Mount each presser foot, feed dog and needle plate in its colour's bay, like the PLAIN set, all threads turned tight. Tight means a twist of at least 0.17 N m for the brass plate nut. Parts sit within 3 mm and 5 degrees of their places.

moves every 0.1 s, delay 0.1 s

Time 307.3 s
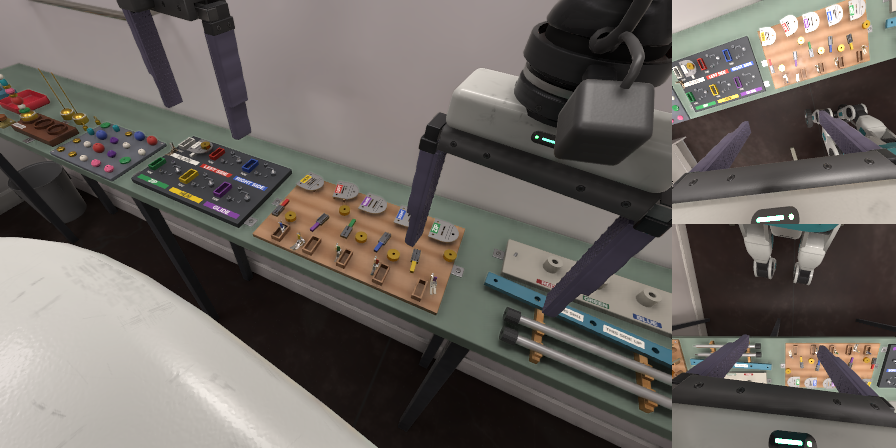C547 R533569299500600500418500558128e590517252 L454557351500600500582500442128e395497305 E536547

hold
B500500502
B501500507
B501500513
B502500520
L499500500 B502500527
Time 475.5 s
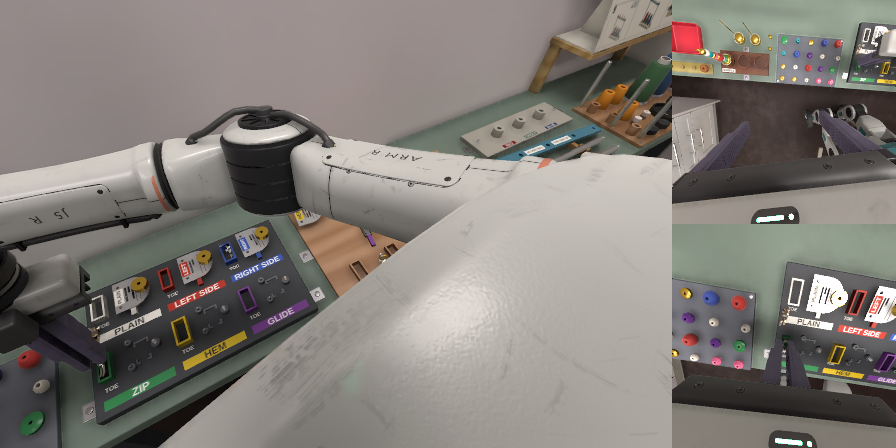C552 R413620282503599491586502551008e483553309 L372555214500600500574500567128e403495146 E458552

R501502502502500501500
R502503502504500502500
R502504501504500503500
R501504500504500503500
R500503499504500502500
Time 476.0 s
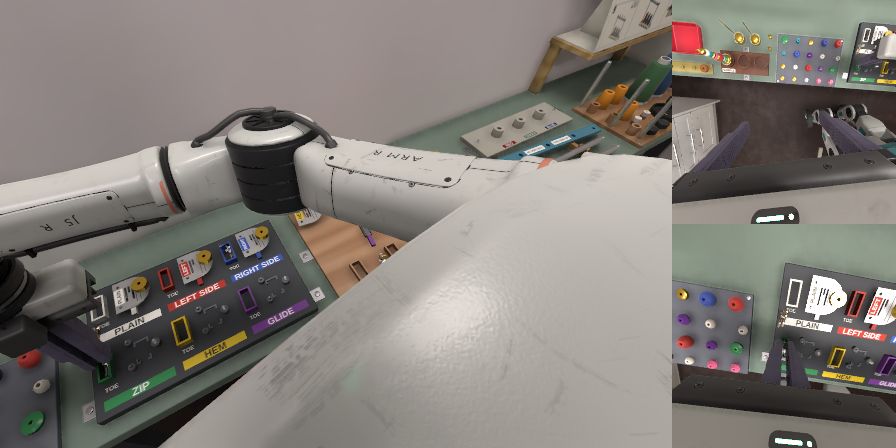C552 R413622283501600495586502551008e484554311 L372555214500600500574500567128e403495146 E458552

R499502499
hold
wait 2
R500500500500500500507
hold
hold
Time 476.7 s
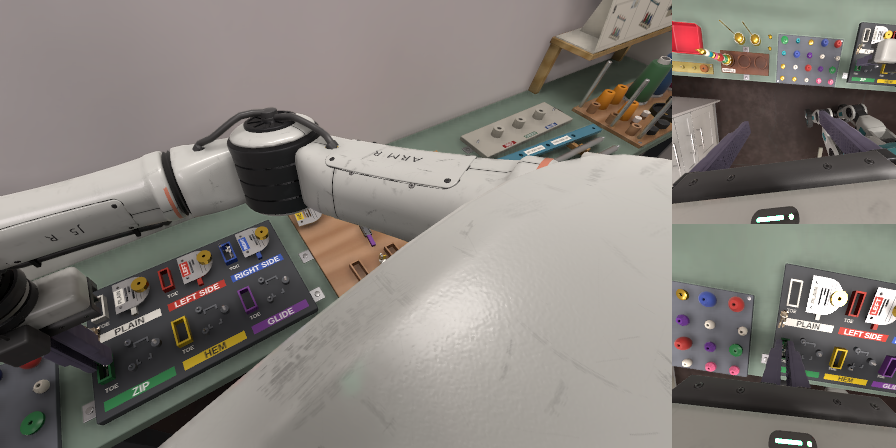C552 R413623282499600498586502551008e484554311 L372555214500600500574500567128e403495146 E458552

hold
hold
hold
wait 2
R500495500
R502488501
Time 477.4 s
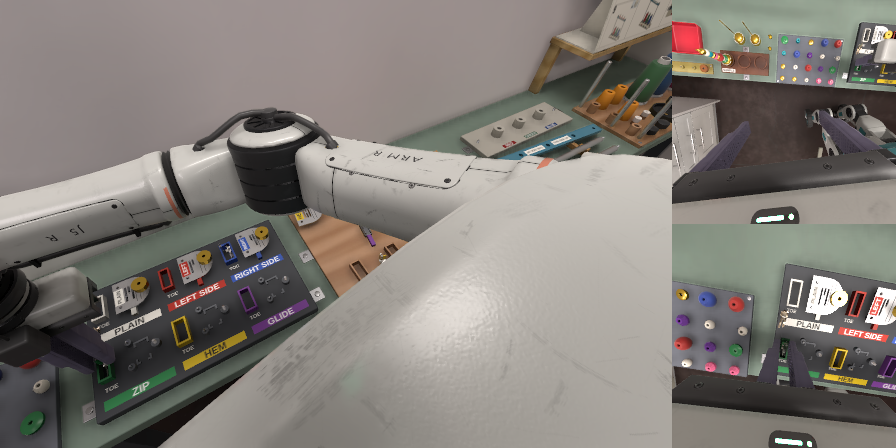C552 R413622282499600498586502551015e484554311 L372555214500600500574500567128e403495146 E458552

R507481505
R515479511
R530486521
R542494530
R551499536500500499500
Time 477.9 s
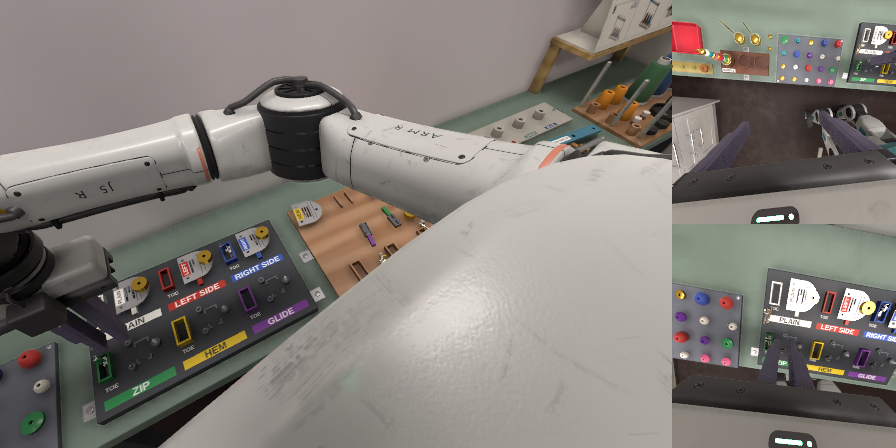C552 R423614289498600499586502551015e490551319 L372555214500600500574500567128e403495146 E458552

R554500538
R555501539
R556501539
R556501539
R556501539
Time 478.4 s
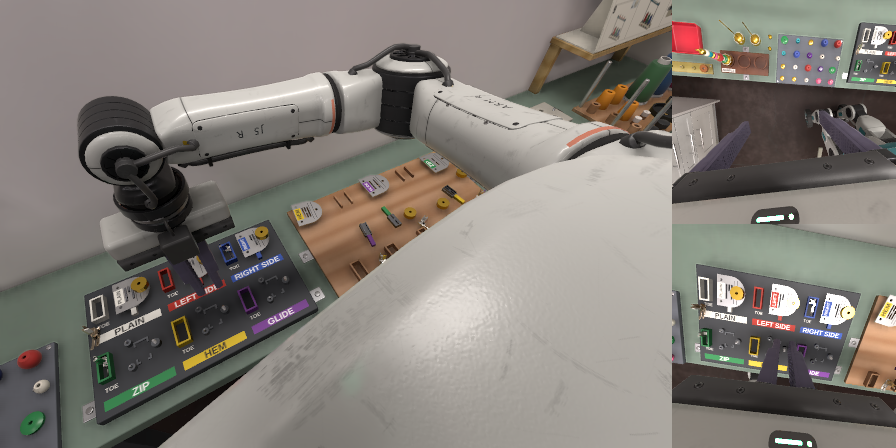C552 R452614310498600499586502551015e519553338 L372555214500600500574500567128e403495146 E458552

R556501539
R556501539
R555501539501501498500
R555501539
R555503538500500499500
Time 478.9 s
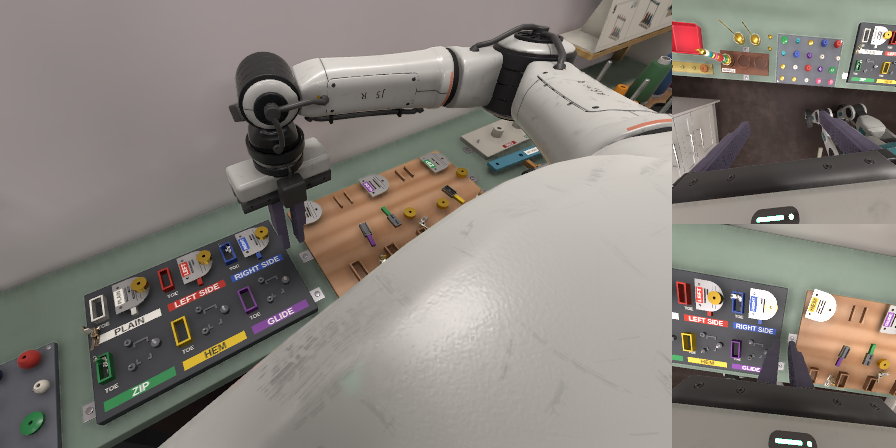C552 R482614331499600499586501551015e553550343 L371555214500600500574500567128e403495146 E458552

R555506539
R554508539
R554510538
R549510534
R541510529501500499500
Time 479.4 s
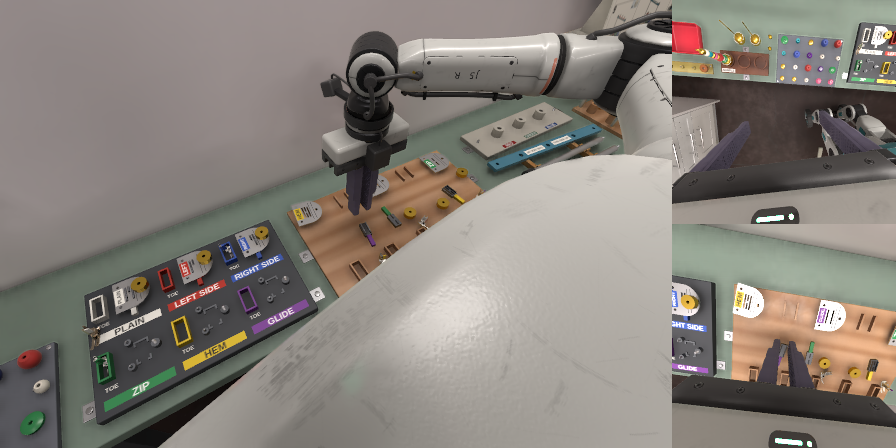C552 R511618352499600499586501551015e583544335 L372555214500600500574500567128e403495146 E458552

R526507519
R513504510
R505501503
hold
hold
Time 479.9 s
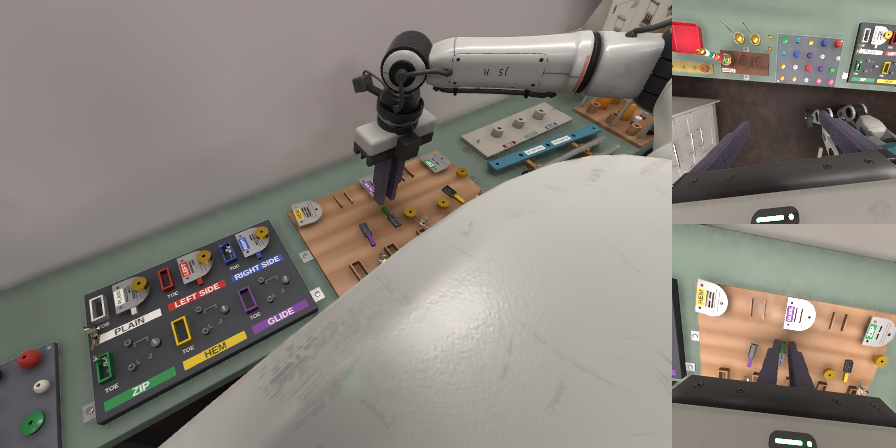C552 R522621359500600500586500551015e590542331 L372555214500600500574500567128e403495146 E458552

hold
R499501500500501500500
R500503500500502500500
R500508500
R500512500
R500513500
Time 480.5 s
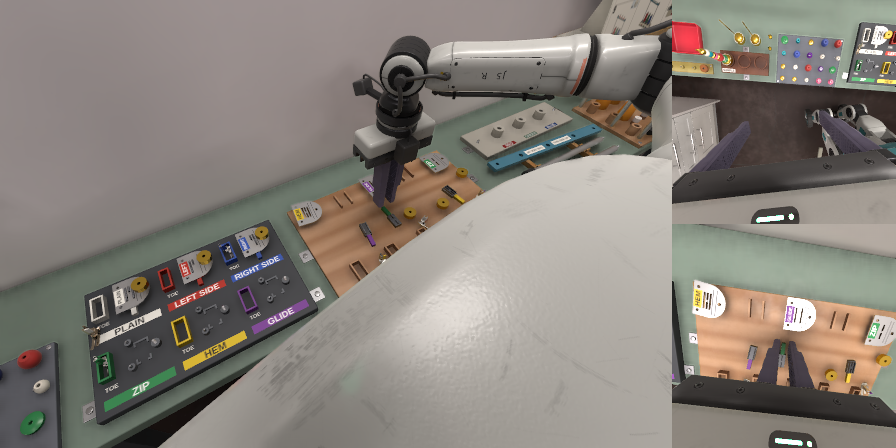C552 R521623359500600500587500549015e590542331 L372555214500600500574500567128e403495146 E458552

R500512500
R500508500
R500504500
R500502500
hold
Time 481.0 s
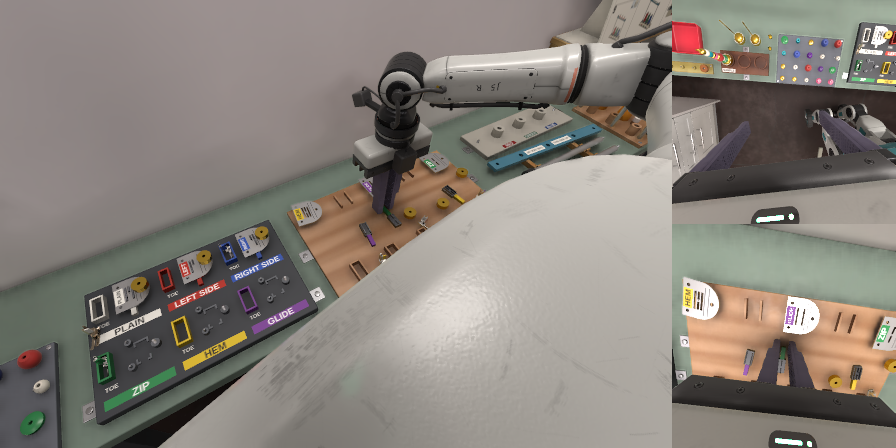C552 R521627359500600500587500549015e589543331 L372555214500600500574500567128e403495146 E458552

hold
R500500500500500500495
hold
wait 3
R500500500500500500497
hold
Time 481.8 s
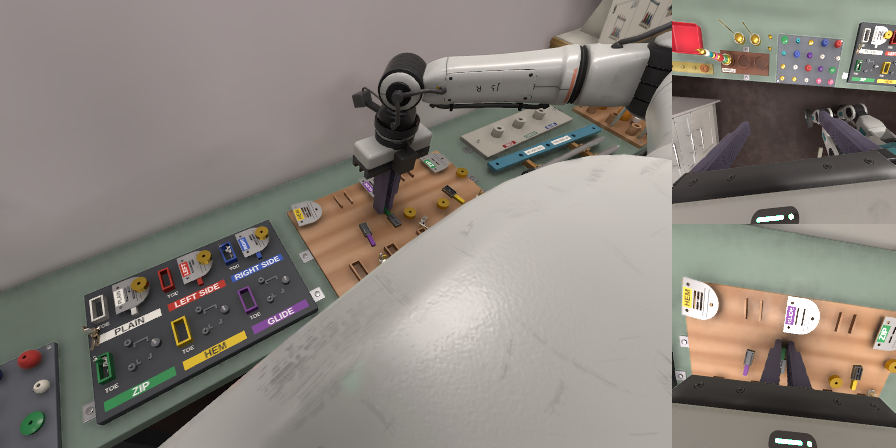C552 R521628359500600500587500549010e589543331 L372555214500600500574500567128e403495146 E458552

R500500500500500500497
hold
hold
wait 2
R500495500
R499488500
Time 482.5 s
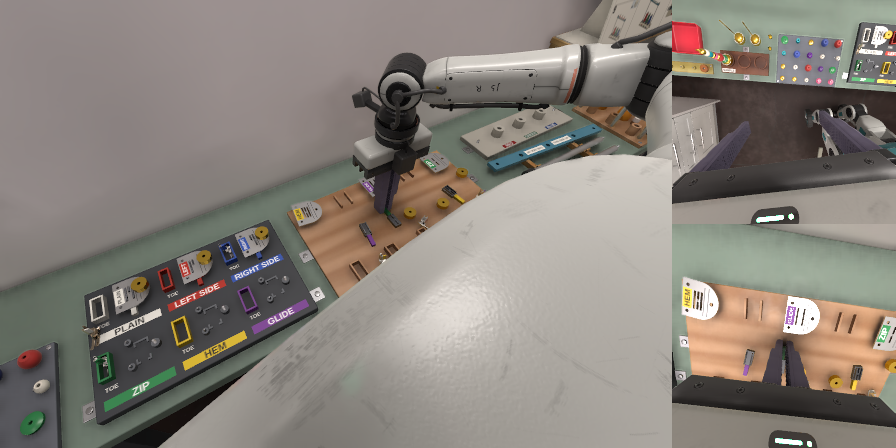C552 R521628359500600500587500549007e589543331 L372555214500600500574500567128e403495146 E458552

R497477498500498500500
R494469494500494500500
R484471486500484501500
R473478476499473501500
R462488467499464501500e477503514
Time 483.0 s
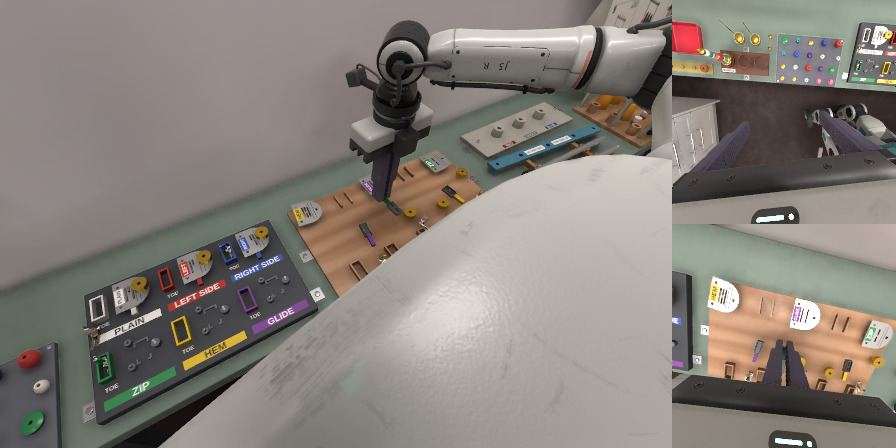C552 R518616356499600500581501559007e589541332 L372555214500600500574500567128e403495146 E458552

R456496461499458502500
R453500459498455502500
R453501458498454502500
R453500458498454502500
R454500458497454501500
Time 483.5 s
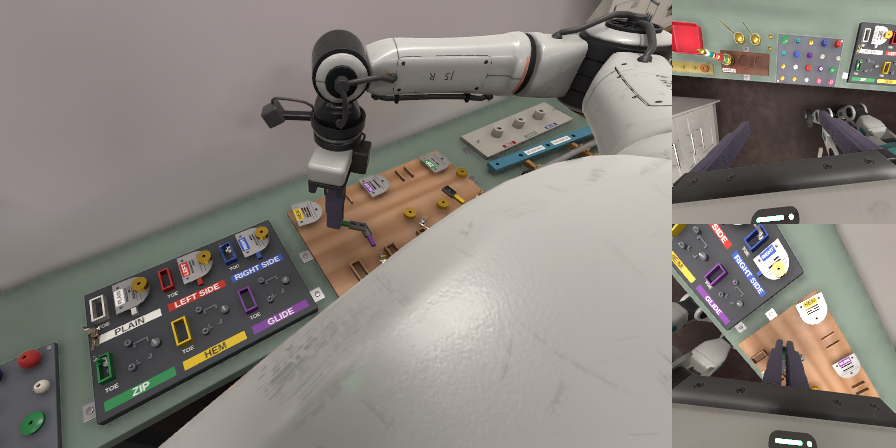C552 R495613336498600497515504599007e571546340 L372555214500600500574500567128e403495146 E458552

R454500458497455500500
R454500458497455500500e438505504
R455499459497454500500
R455499459498454500500
R455500458498455500500
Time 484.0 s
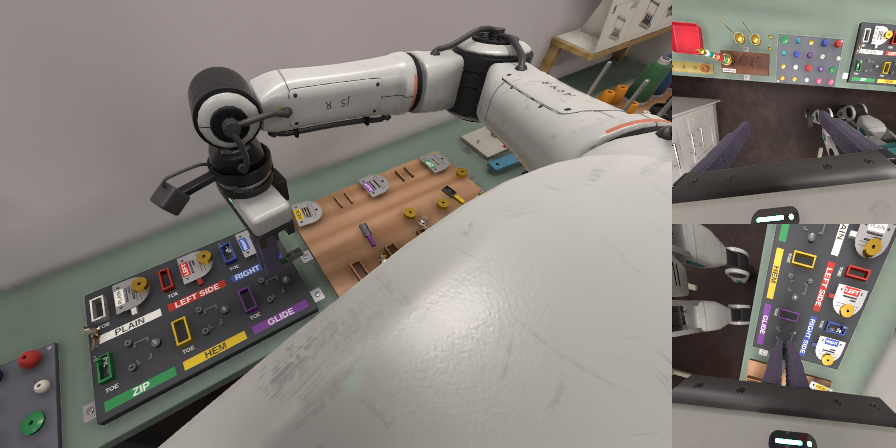C552 R470613313503600492435509575007e538550343 L372555214500600500574500567128e403495146 E458552

R454500459498455500500
R454500459498454499500
R455499460498454499500
R457499462499456499500
R459500465499459499500
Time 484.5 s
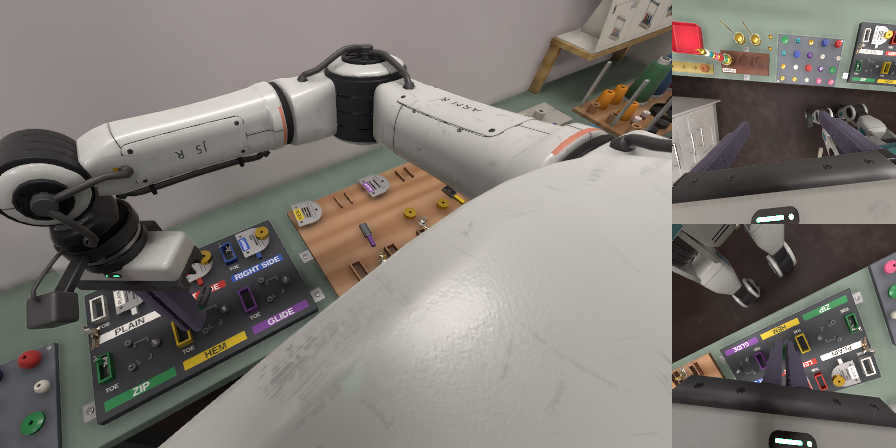C552 R445613290513599494401513499007e503550330 L372555214500600500574500567128e403495146 E458552

R468503473499469499500
R479508483500480500500
R490516493500490501500
R497522498
R499519500500500501500
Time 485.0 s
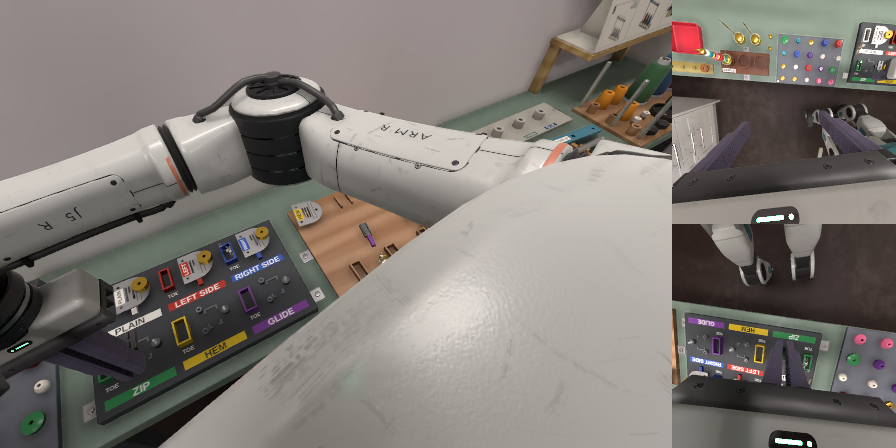C552 R431616278516599501414515451007e485548314 L372555214500600500574500567128e403495146 E458552

R500512500
R500505500
hold
R500500500
R500500500
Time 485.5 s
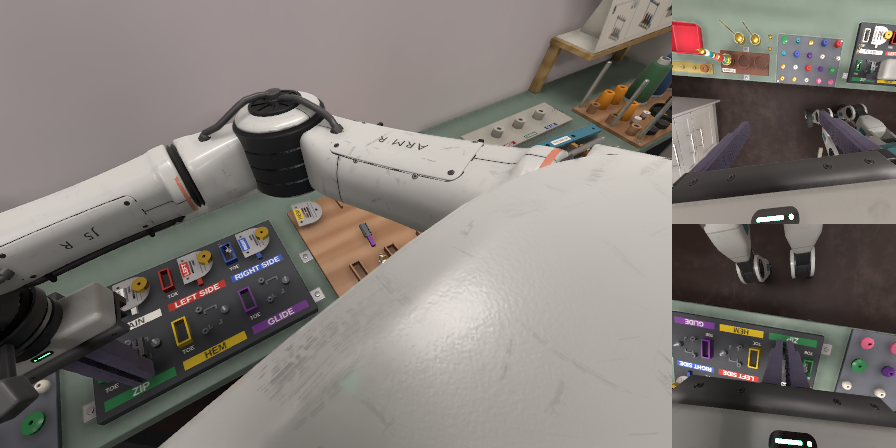C552 R430622278515599501414514451007e486551314 L372555214500600500574500567128e403495146 E458552

hold
R500502500
R500503501500499500500
R501505501
R500506500
hold
R499501500
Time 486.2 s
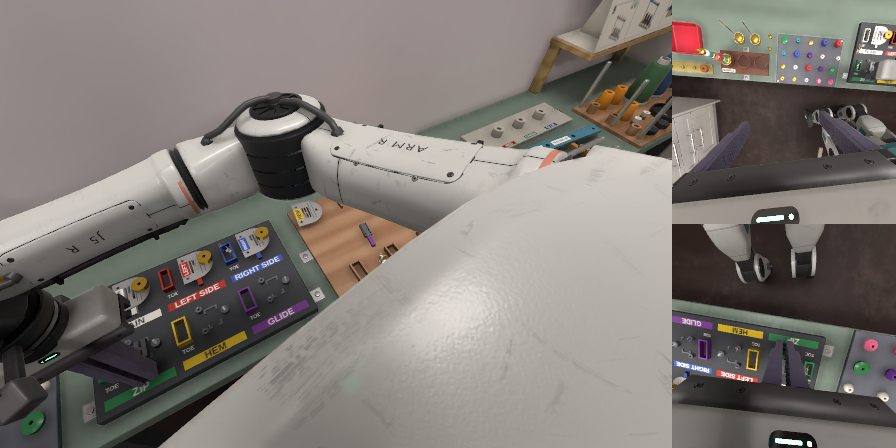C552 R431624278516599501414514450007e486552314 L372555214500600500574500567128e403495146 E458552

R498500501
R496500501501500501500
R497501501500500505500
R499502500499500509500
R500503500499500511500
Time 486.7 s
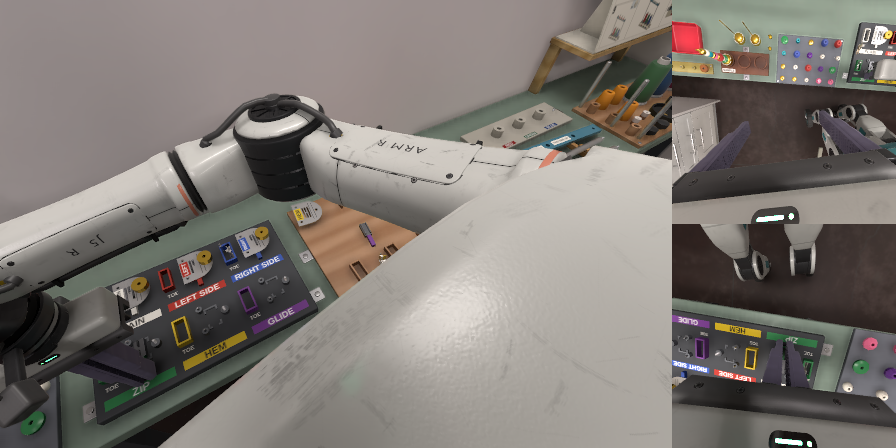C552 R430625278513599501414512450007e486552314 L372555214500600500574500567128e403495146 E458552

R500503500500500510500
hold
R501501500
R501501500500500500500
hold
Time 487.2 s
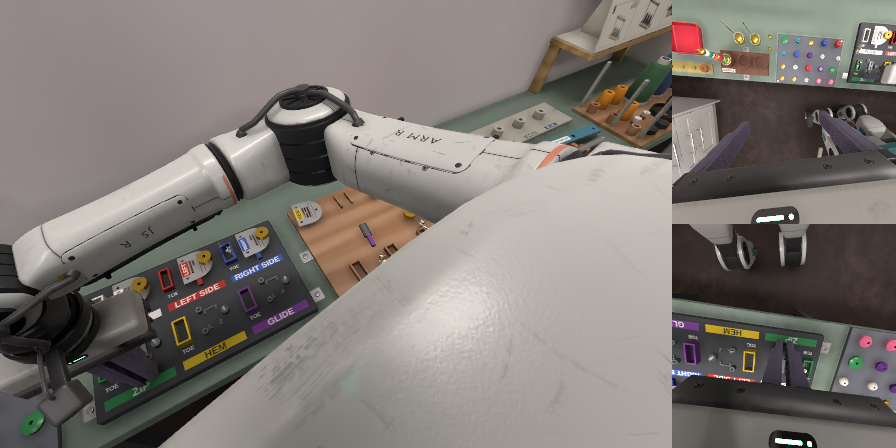C552 R430626278500600501413500450007e492554320 L371555214500600500574500567128e403495146 E458552

hold
R500500500500500500507
hold
hold
hold
hold
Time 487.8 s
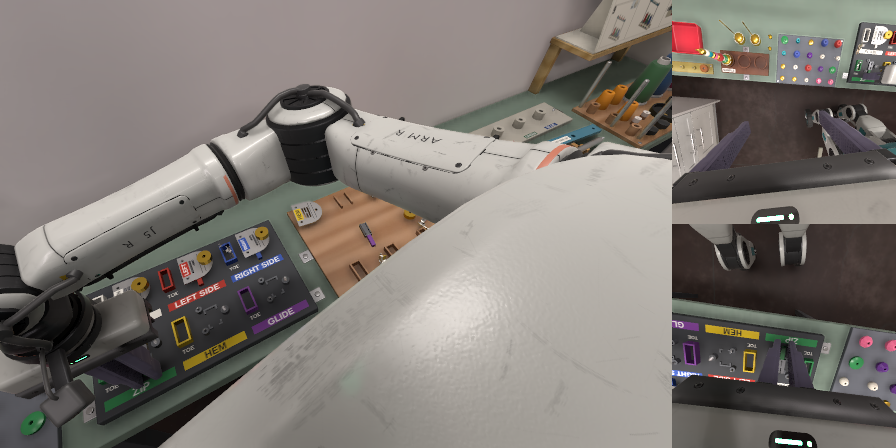C552 R430626278499600501413500450014e492554320 L372555214500600500574500567128e403495146 E458552

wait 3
R500495500
R501488500
R501478500
R503472503500501500540
R511477510500504500540
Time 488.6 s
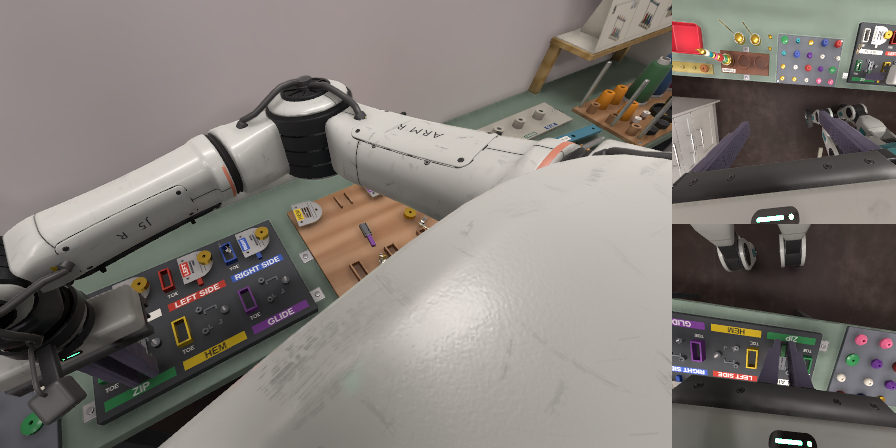C552 R430621278499600501413500450014e492551321 L372555214500600500574500567128e403495146 E458552

R521487520500508500540
R534495531499512499540
R543499540499516499540
R548500544500518500521
R550500545500518500500
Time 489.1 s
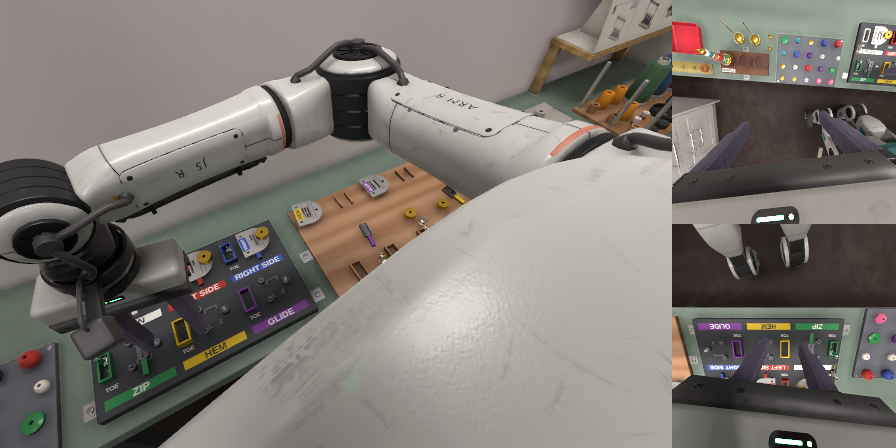C552 R444614291499600500406499467064e507548333 L372555214500600500574500567128e403495146 E458552

R550500545500518499500
R550501546500518499500
R550501546500519499500
R550500546500519499500
R550500545500518499500
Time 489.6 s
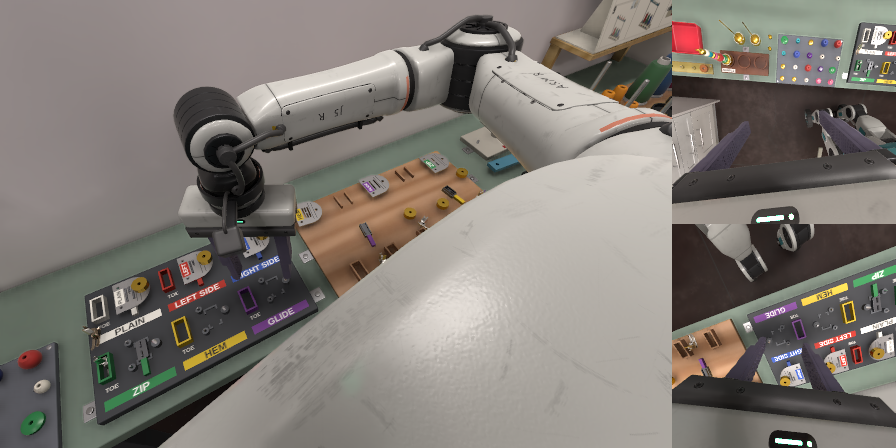C552 R471614316499600500400499501067e542547344 L372555214500600500574500567128e403495146 E458552

R550501545500518499500
R549500546500518499500
R549500546500518499500
R550500546500518499500
R550500546500518499500
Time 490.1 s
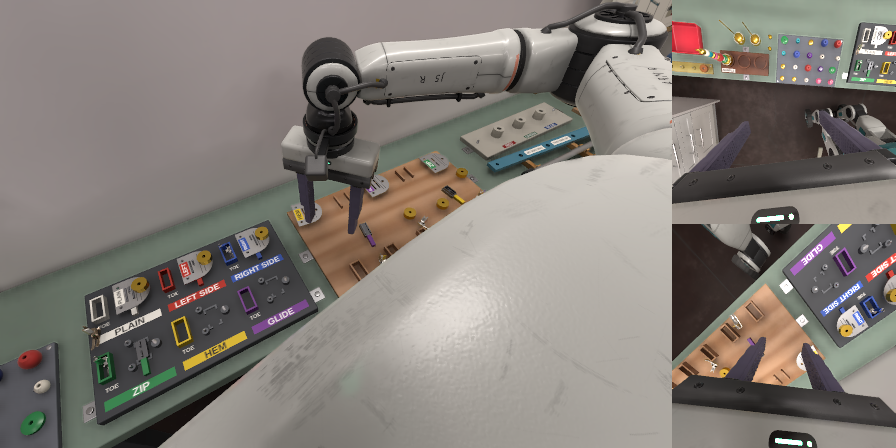C552 R498614341499600500406500535067e574543340 L372555214500600500574500567128e403495146 E458552

R549500545500518500500
R549501545501518500500
R549503546501518499500
R550506546500518499500
R549509545500518500500
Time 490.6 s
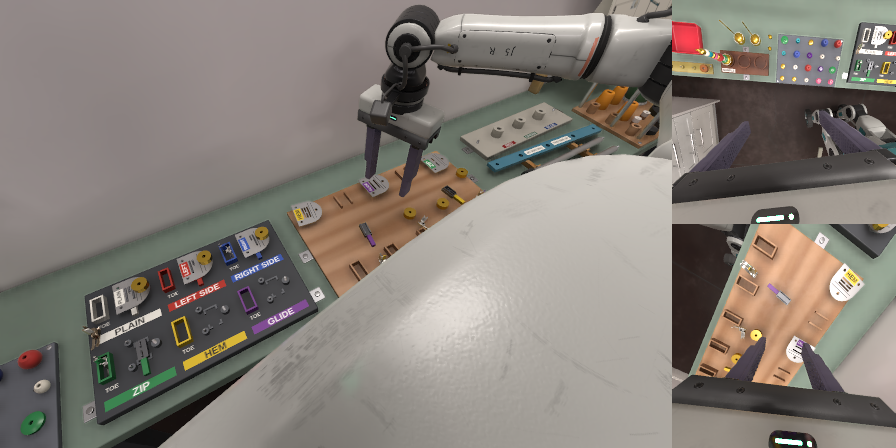C552 R525615366500600500424500564067e591539330 L372555214500600500574500567128e403495146 E458552

R548510545501518500500
R544510541501516499500
R537509534501514499500
R523506522501509500500
R511503511501504500500
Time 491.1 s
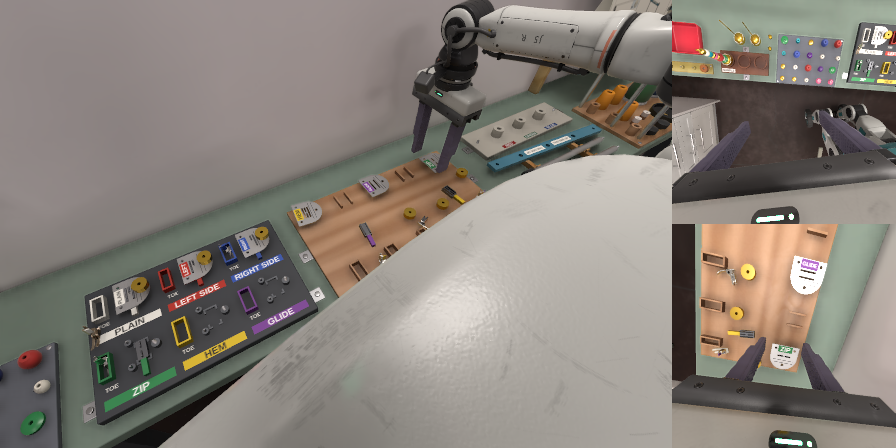C552 R550620388500600499447500585067e593539329 L372555214500600500574500567128e403495146 E458552

R503501504
R500501501
hold
hold
hold
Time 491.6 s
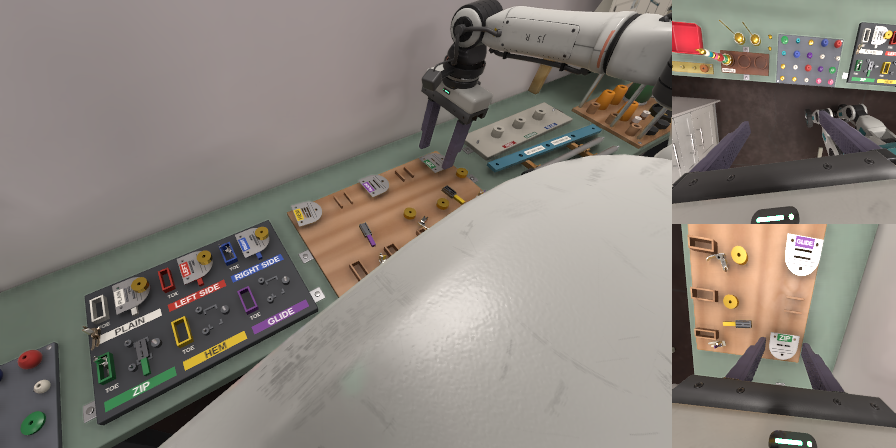C552 R553621391500600500450500587067e593539329 L372555214500600500574500567128e403495146 E458552

hold
R500502500
R500504501
R500509500
R500512500
R500510500
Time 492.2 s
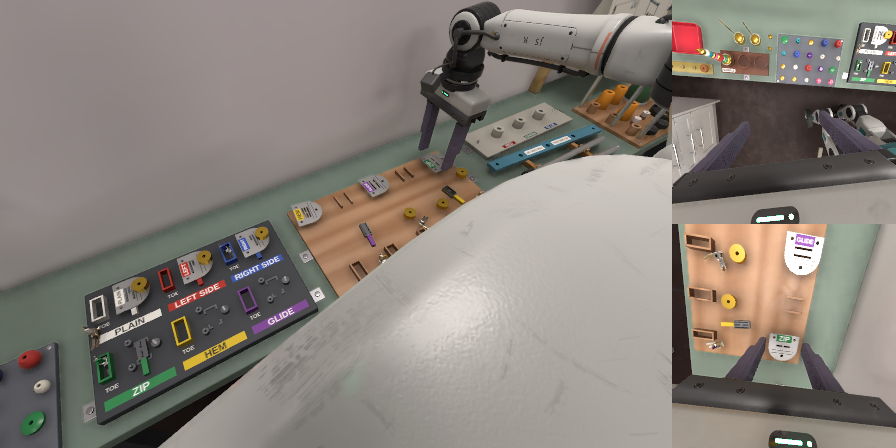C552 R553623391500600500450500587067e593540329 L372555214500600500574500567128e403495146 E458552

R500506500
R500503500
hold
hold
R500500500500501500495
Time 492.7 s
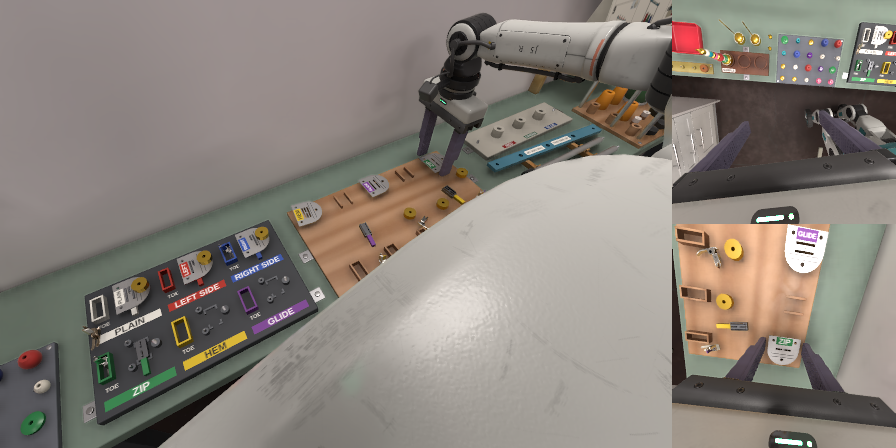C552 R553626391500600500450500587067e592540330 L372555214500600500574500567128e403495146 E458552

hold
hold
hold
hold
R500500500500500500495
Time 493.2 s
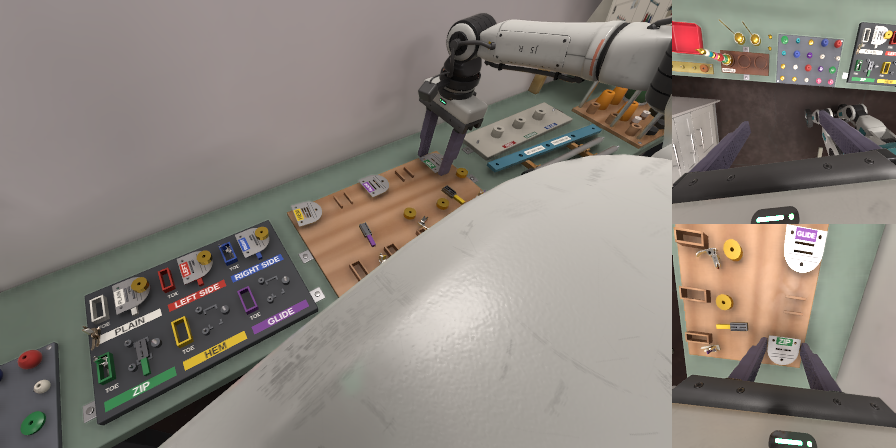C552 R553626391500600500451500587062e592540330 L372555214500600500574500567128e403495146 E458552

hold
R500500500500500500495
hold
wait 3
R500495500
R498488498
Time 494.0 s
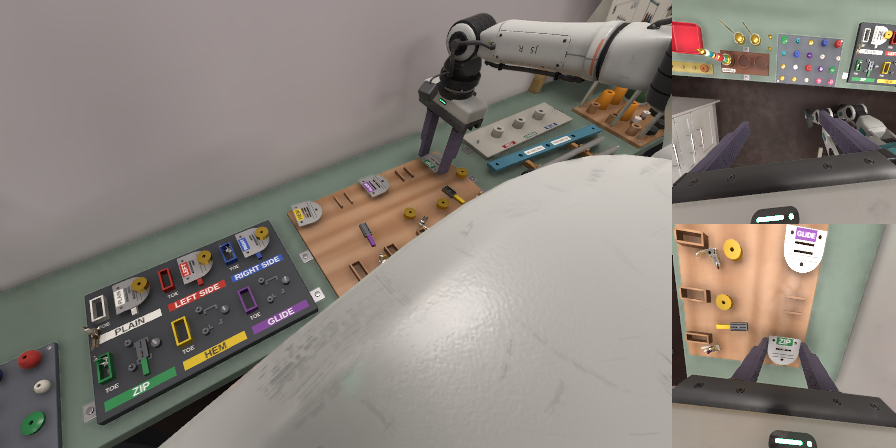C552 R553626391500600500451500587057e592540330 L372555214500600500574500567128e403495146 E458552

R490478492
R480472484
R467477473
R456487464
R449495459
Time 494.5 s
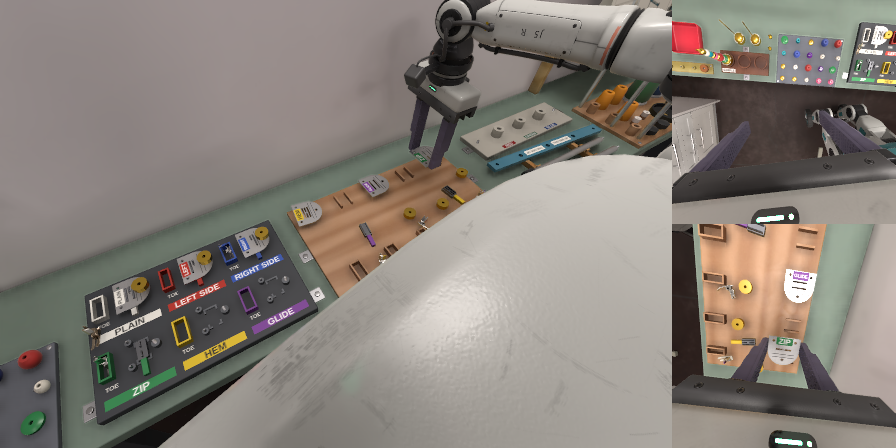C552 R542615382500600501451499587057e594538328 L372555214500600500574500567128e403495146 E458552

R447499458e487501511
R447500457
R447499457
R448501456
R447501457
